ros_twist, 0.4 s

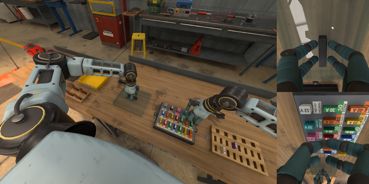R 435 -100 113, 6 26 -96, -100 -6 -8, 0, tips 1 1 132, 19 13 106, -19 13 106, -19 -12 105. L 424 247 60, 0 0 -100, 100 5 0, 19, tips 19 17 131, 19 -18 131, -19 -18 131, -19 18 131. Base. Camera 120 36 586, 54 29 -79, 47 -88 0

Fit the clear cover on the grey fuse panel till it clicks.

right_twist: {linear: {x: -0.028, y: -0.104, z: 0.010}, angular: {x: 0.36, y: 0.15, z: 0.04}}
right_gripper: {position: 0.000}
right_thumb: {thumb_x: 0.000, thumb_y: 0.000, thumb_z: 0.000}
right_index: {index_x: 0.000, index_y: 0.000, index_z: 0.000}
right_middle: {middle_x: 0.000, middle_y: 0.000, middle_z: 0.000}
right_ring: {ring_x: 0.000, ring_y: 0.000, ring_z: 0.000}
left_twist: {linear: {x: 0.001, y: -0.001, z: 0.000}, angular: {x: 0.00, y: 0.00, z: 0.00}}
left_gripper: {position: 0.000}
left_thumb: {thumb_x: 0.000, thumb_y: -0.033, thumb_z: -0.018}
left_index: {index_x: 0.000, index_y: 0.054, index_z: -0.030}
left_middle: {middle_x: 0.000, middle_y: 0.054, middle_z: -0.030}
left_ring: {ring_x: 0.000, ring_y: -0.055, ring_z: -0.030}
cmd_vel: {linear: {x: 0.000, y: 0.000}, angular: {z: 0.000}}
